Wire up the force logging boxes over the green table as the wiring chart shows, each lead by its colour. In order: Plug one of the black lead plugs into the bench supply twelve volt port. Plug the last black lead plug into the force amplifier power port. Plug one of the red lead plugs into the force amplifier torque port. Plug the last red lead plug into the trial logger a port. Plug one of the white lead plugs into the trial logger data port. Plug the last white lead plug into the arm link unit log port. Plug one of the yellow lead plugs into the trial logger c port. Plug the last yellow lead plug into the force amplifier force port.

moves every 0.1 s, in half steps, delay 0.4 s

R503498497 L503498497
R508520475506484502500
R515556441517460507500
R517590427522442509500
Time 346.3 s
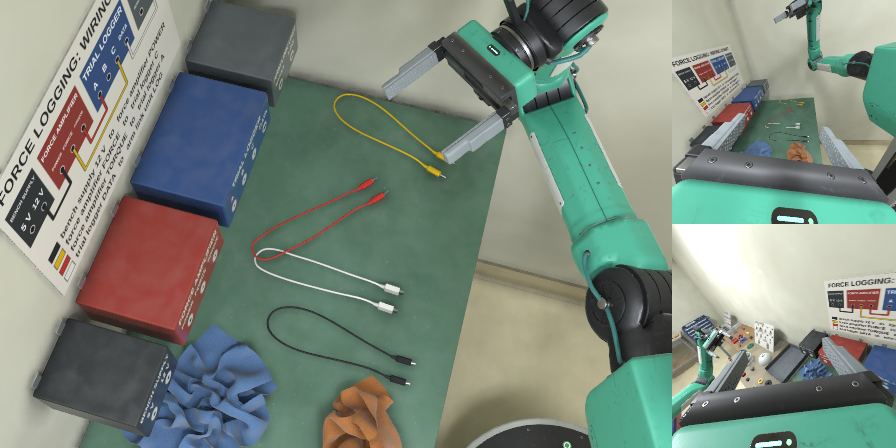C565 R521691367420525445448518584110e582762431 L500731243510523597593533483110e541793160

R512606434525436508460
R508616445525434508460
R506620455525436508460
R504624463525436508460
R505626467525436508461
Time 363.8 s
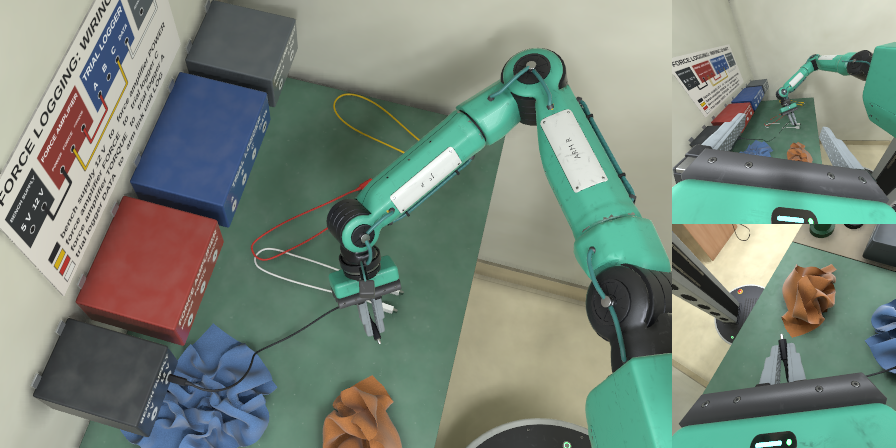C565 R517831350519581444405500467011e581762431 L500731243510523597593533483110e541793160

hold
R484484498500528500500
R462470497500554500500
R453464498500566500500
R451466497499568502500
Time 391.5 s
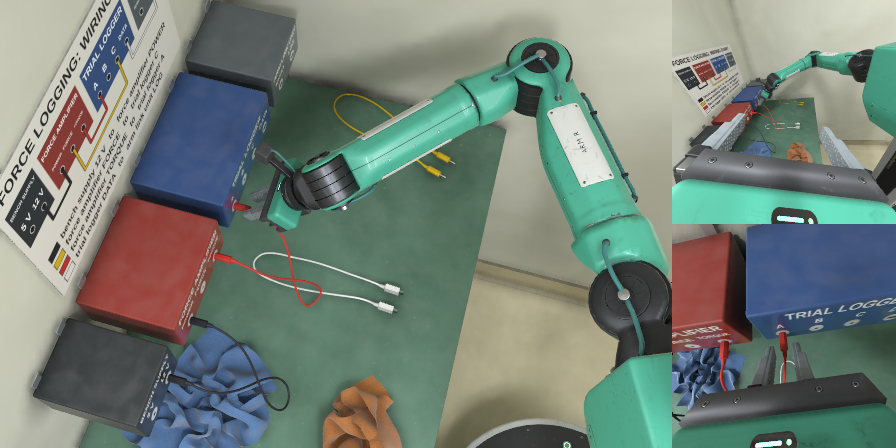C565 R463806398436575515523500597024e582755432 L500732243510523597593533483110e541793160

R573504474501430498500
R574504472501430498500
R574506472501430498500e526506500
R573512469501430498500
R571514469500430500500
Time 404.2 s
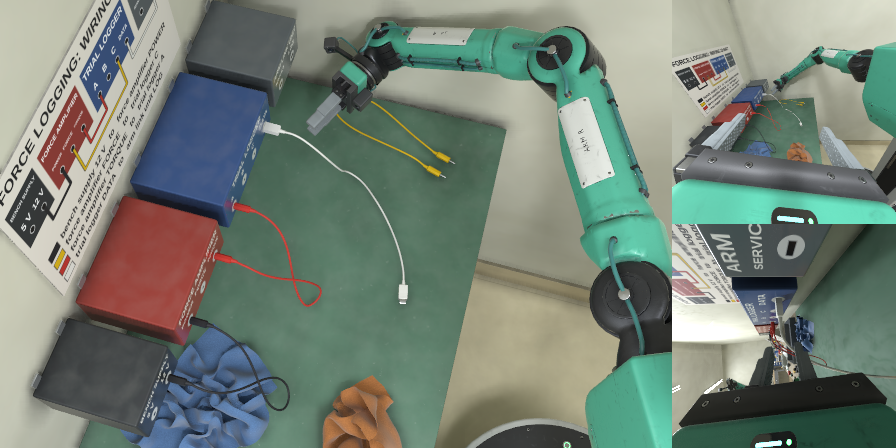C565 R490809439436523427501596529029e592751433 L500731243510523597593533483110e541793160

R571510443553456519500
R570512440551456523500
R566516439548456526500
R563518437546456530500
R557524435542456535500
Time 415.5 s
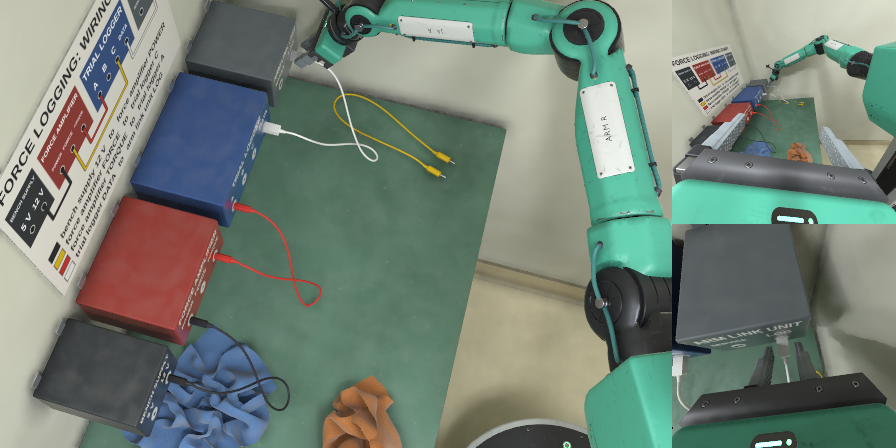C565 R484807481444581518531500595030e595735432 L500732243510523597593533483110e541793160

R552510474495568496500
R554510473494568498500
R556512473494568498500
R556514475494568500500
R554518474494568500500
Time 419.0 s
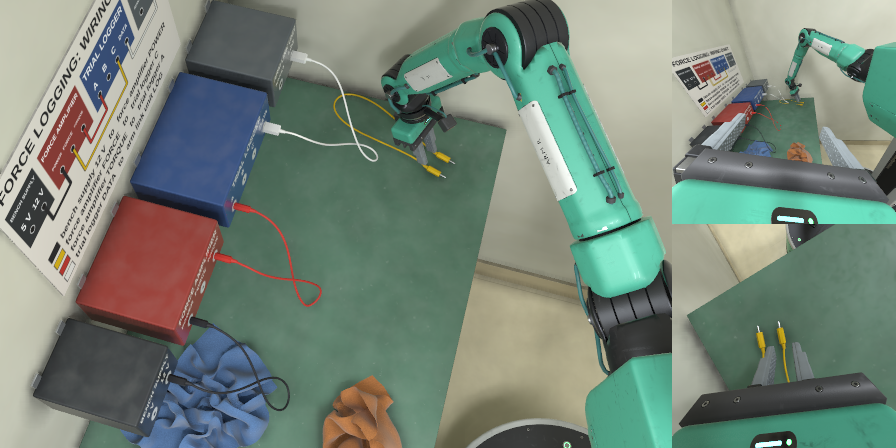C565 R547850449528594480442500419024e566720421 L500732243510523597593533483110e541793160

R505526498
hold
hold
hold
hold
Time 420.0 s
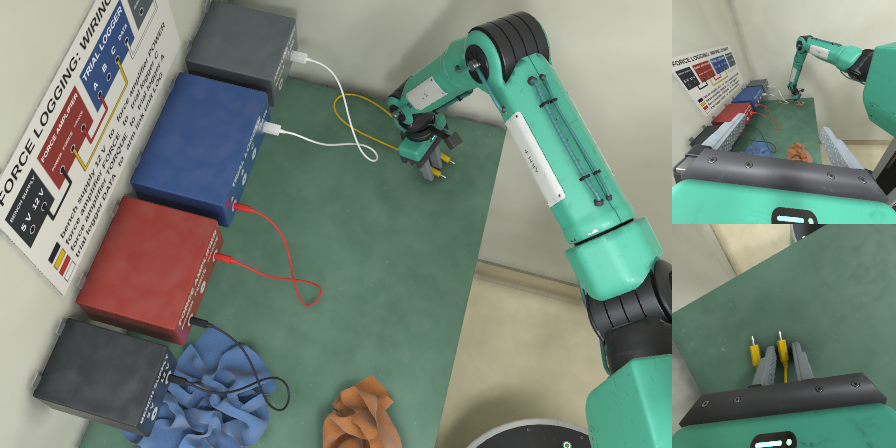C565 R551862447529594481444500417024e561728422 L500732243510523597593533483110e541793160

R497454490499486502500
R496422490499470502500e470430462
R492412484500450500500
R488418478501436498500
R483426473501430498500
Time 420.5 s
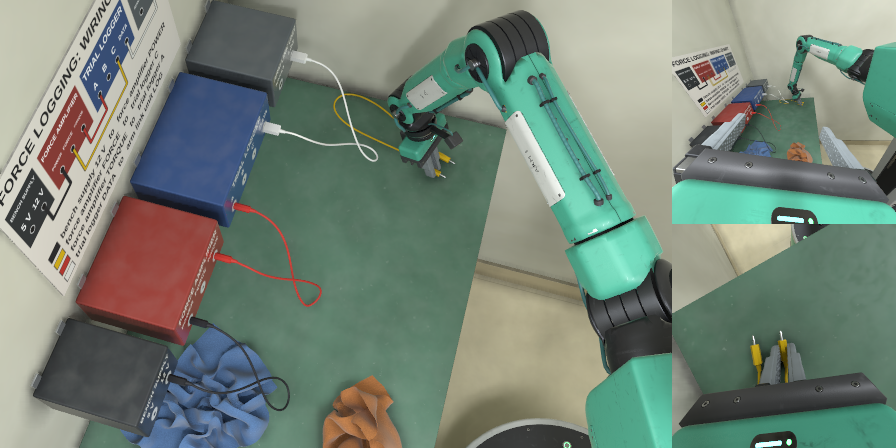C565 R551861447529594482446500416010e561728422 L500732243510523597593533483110e541793160

R481428473500428500500
R475432470500428500500e491432449
R478444474500442500500e499448461
R489468485500470500500e498474480
R498490495500492500500e498494495
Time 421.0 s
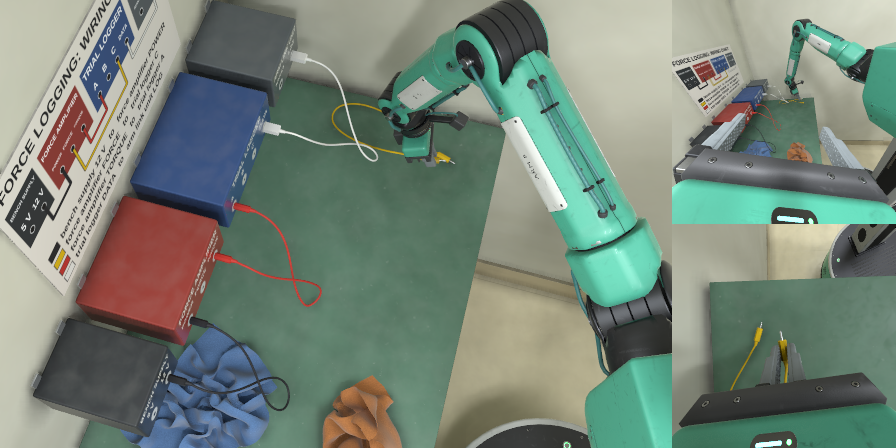C565 R547840442534594498494500400010e554708410 L500732243510523597593533483110e541793160

Re497504501
hold
hold
R503496497
R504494495
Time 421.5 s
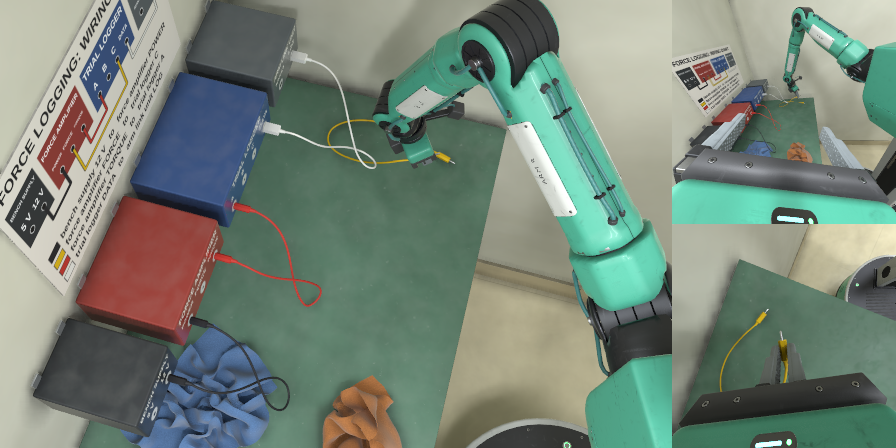C565 R544831438533594509527500404010e554696402 L500731243510523597593533483110e541793160

hold
R503496499
hold
hold
R489474485502470501500
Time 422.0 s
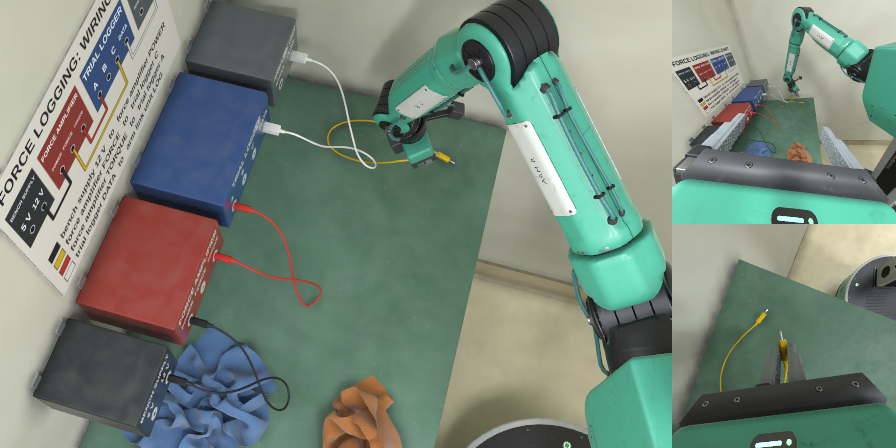C565 R544831438533594509527500404010e554696401 L500731243510523597593533483110e541793160

R474452470502442501500e498454458
R462440461502430501500e518448466
R461446463500430500500e543458490
R462452467500428500500e559470509
R459458468500428500500e566482523
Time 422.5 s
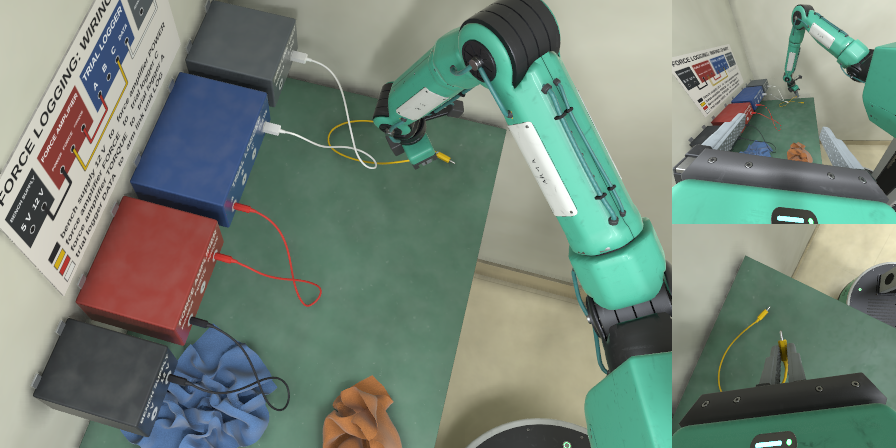C565 R542828437531594514540500408010e554694400 L500731243510523597593533483110e541793160

R456460469500430500500e572494536
R454464470502430501500e575510548
R454468470502430501500e571524553
R452472474502428501500e550520536
R451476478500430500500
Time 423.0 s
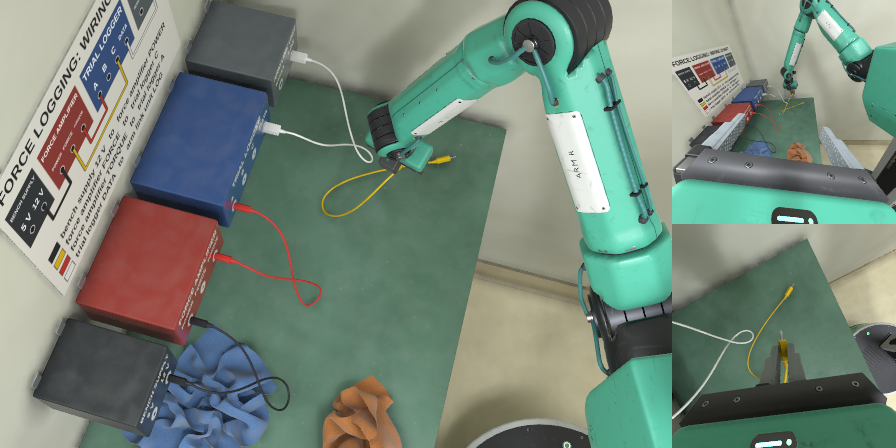C565 R531816428517594529587500451010e566683397 L500731243510523597593533483110e541793160

R448478479500430500500
R447482481501428503500
R448486485501428503500
R448488490499430502500
R445490492500430500500e506530526
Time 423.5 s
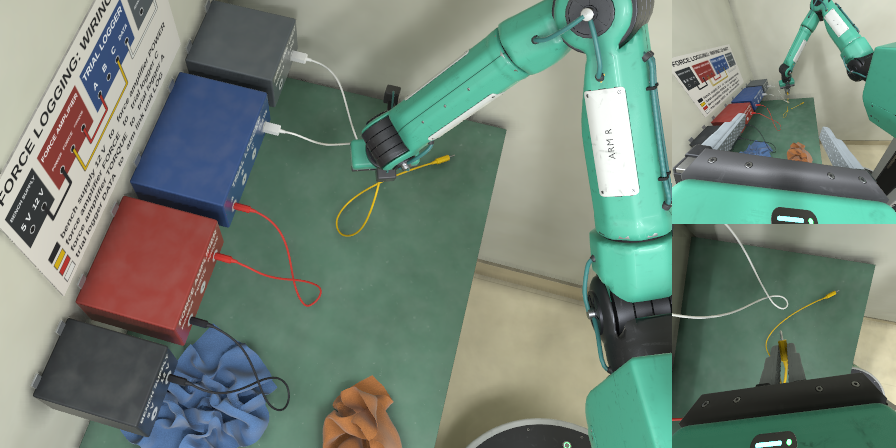C565 R516808421494594533598499520010e582687407 L500731243510523597593533483110e541793160

R442494498502430501500e505538530
R439498501502428501500e506554539
R438502505500430500500
R437506507500438500500
R432512507501460503500
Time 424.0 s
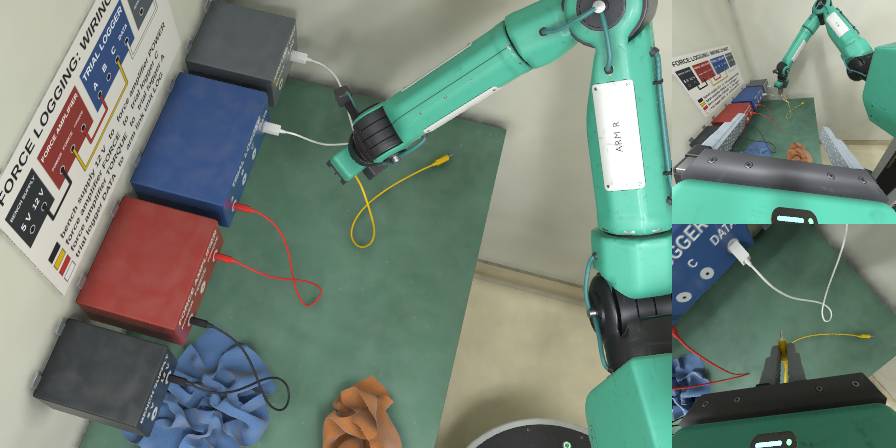C565 R503806419476594524571500571010e585691412 L500731243510523597593533483110e541793160

R434514508501484503500
R457508504
hold
hold
R505496498
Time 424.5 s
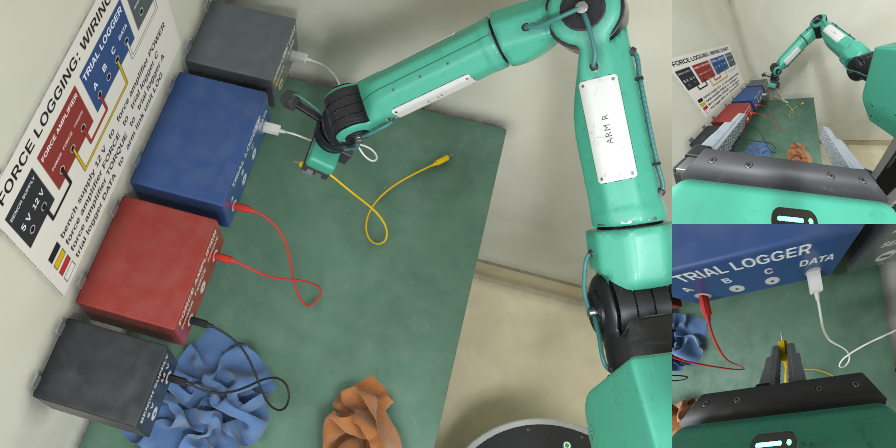C565 R485809420467594509528500596011e585708422 L500731243510523597593533483110e541793160

hold
hold
hold
hold
R484496507
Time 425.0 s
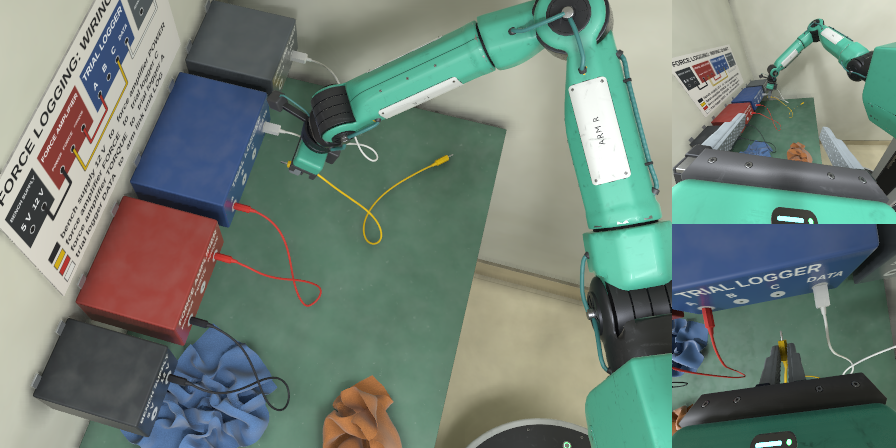C565 R481810421467594510528500596010e581713424 L500731243510523597593533483110e541793160

R463496515
R453500520
R454502518500500500500
R465498512
R478494506
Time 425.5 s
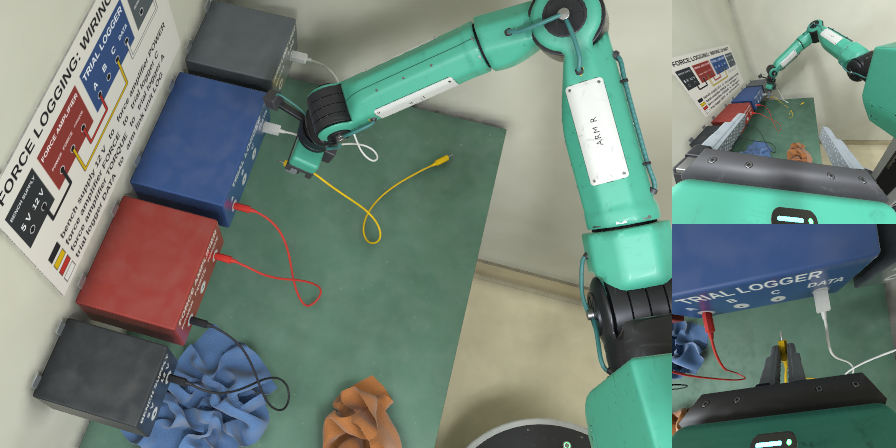C565 R479810422467594510528500596010e580714424 L500731243510523597593533483110e541793160

R486494503
R488496502
hold
hold
hold
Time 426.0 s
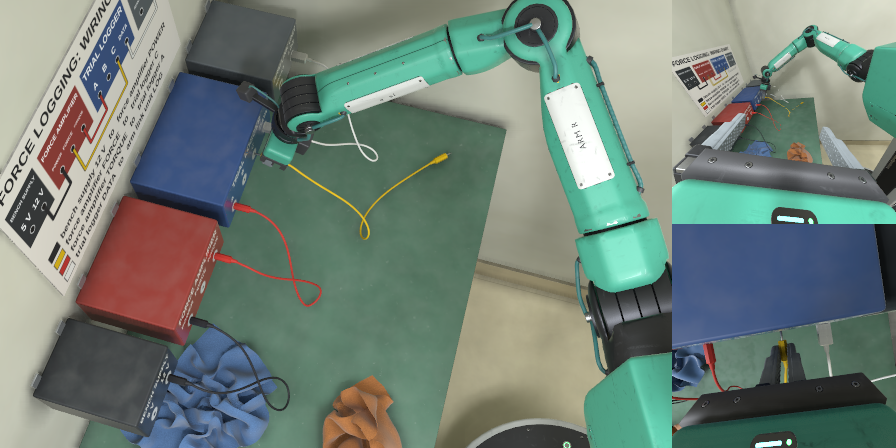C565 R469810426467594509528500596010e572719423 L500731243510523597593533483110e541793160

hold
R490496503
R479496504
R481496505
hold
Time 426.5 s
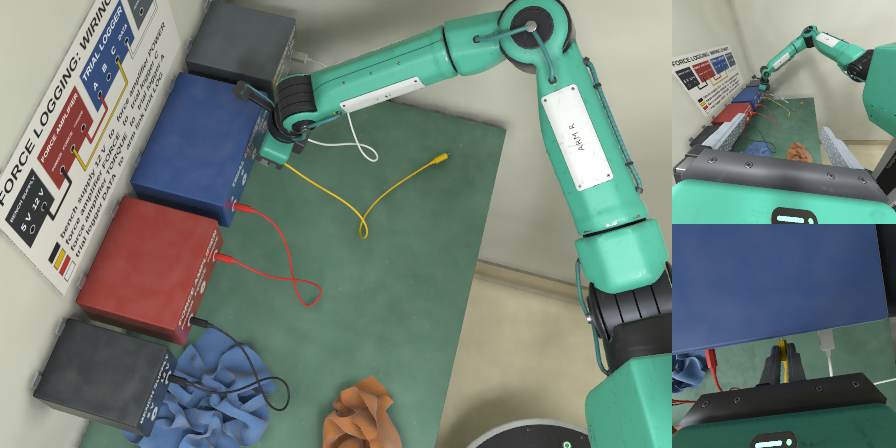C565 R467810426467594509528500596010e570719423 L500731243510523597593533483110e541793160

hold
hold
R500496500
R507496499
R508496497
R508496497
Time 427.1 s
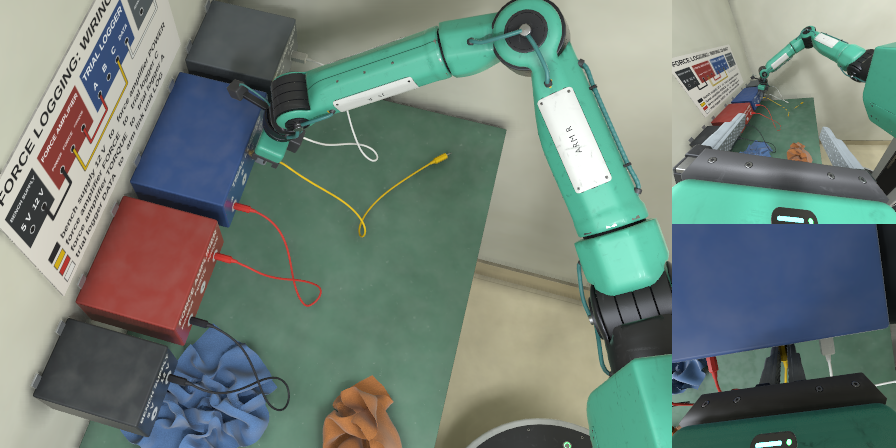C565 R466810427469595509528500596010e568719422 L500731243510523597593533483110e541793160

hold
hold
R506496496500500500514
hold
hold
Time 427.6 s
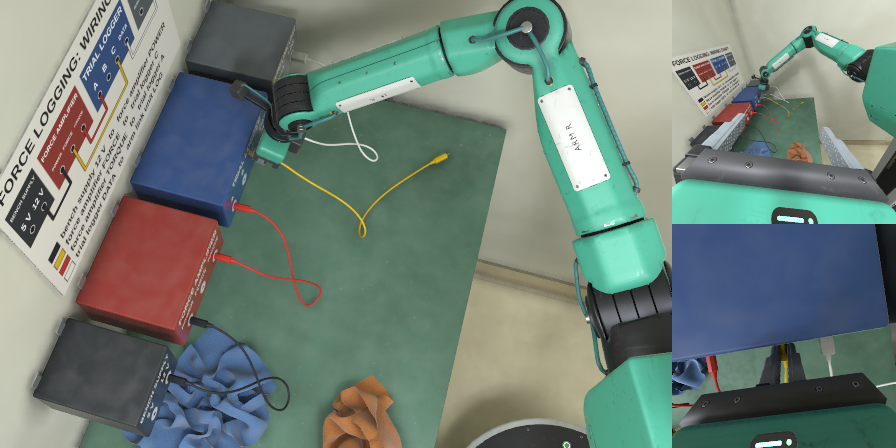C565 R466810427467594510528500596010e569719423 L500732243510523597593533483110e541793160

hold
R507494499
R523470496500506500500
R544450494500516500500
R573458495500538500500
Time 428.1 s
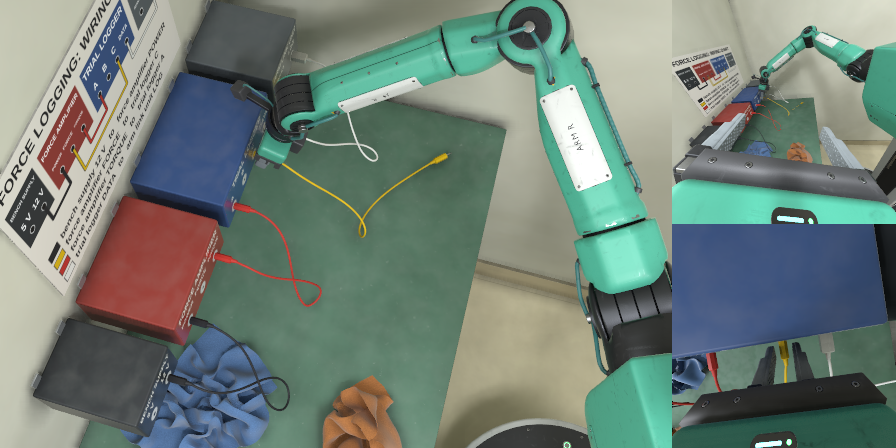C565 R466810426467594510528500596024e570719423 L500731243510523597593533483110e541793160

R597486501500558500500
R606508511500568500500
R606518520499572497500
R603524527499572497500
R604528532501570498500e502454473
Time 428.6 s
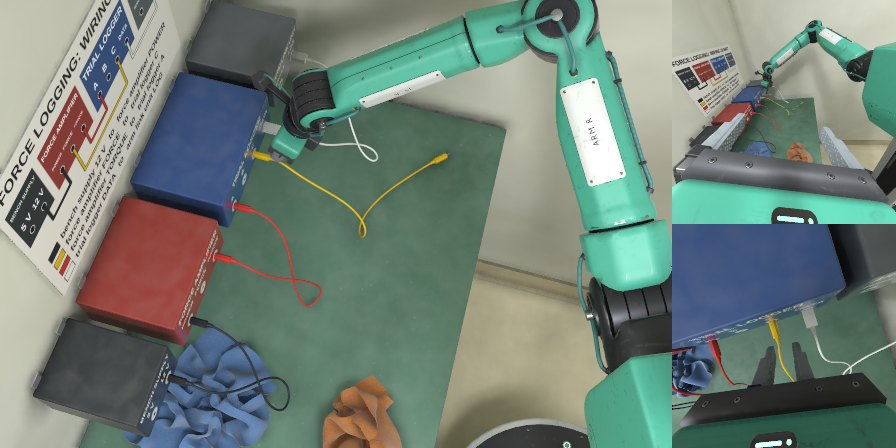C565 R477804426469594515546500589024e577713423 L500731243510523597593533483110e541793160

R603532534500570500500e496464477
R599532532500570500500
R597536533499570497500
R594540534499570497500
R591546535500570500500
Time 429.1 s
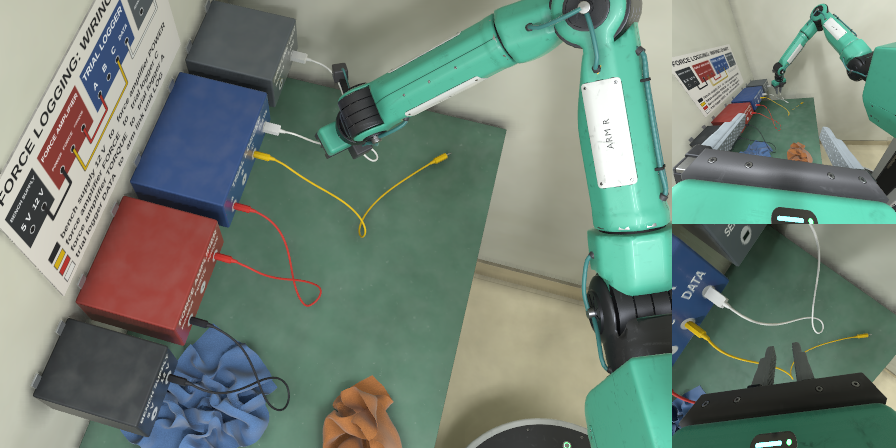C565 R504809433484594531590501544024e584698416 L500731243510523597593533483110e541793160

R591548535500570500500
R588554534500570500500
R581560533498570499500
R576568531498570499500
R568574528501570498500
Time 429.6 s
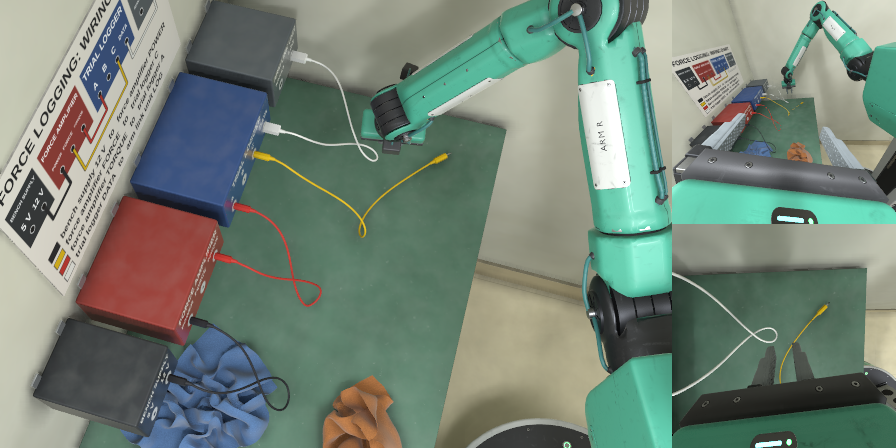C565 R528820442505594534598501482024e584695415 L500732243510523597593533483110e541793160

R556584523501568498500
R543586517500564500500
R522556509500542500500
R510518502
hold
